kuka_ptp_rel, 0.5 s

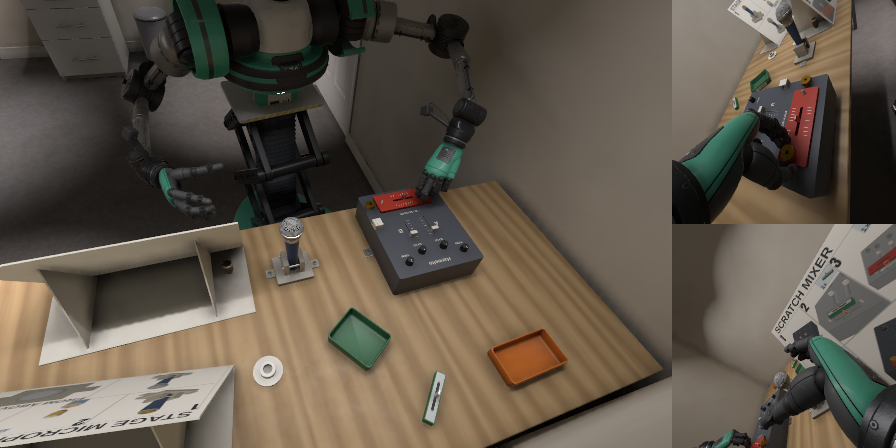R joints -37 26 32 127 141 -32 -3, 393 -299 213, 45 88 16, 89 -46 0, 96, tips 15 -12 123, 21 106 124, 4 106 125, -13 107 122, -28 104 102. L joints 87 67 -89 100 105 -50 -38, 517 225 101, 1 0 -100, -47 88 0, 33, tips 15 -23 124, 24 -71 125, 7 -71 126, -10 -41 66, -21 -39 59. Torso joints 219. Base. Camera 983 -368 744, -54 36 -76, 48 88 8

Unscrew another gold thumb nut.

R: PTP_REL {A1 -0.03, A2 -0.09, A3 -0.01, A4 -0.02, A5 0.00, A6 -0.08, A7 -0.08}
L: PTP_REL {A1 0.58, A2 -20.02, A3 2.85, A4 -28.31, A5 12.06, A6 -38.48, A7 -58.08}
L: GRIP(31.2)
L: SET_thumb({thumb_x -0.3, thumb_y -2.2, thumb_z 0.0})
L: SET_index({index_x 0.0, index_y 1.7, index_z 0.0})
L: SET_middle({middle_x 0.0, middle_y 3.0, middle_z 0.5})
L: SET_ring({ring_x 0.0, ring_y 1.0, ring_z 0.7})
L: SET_little({little_x -0.1, little_y 0.2, little_z 1.2})
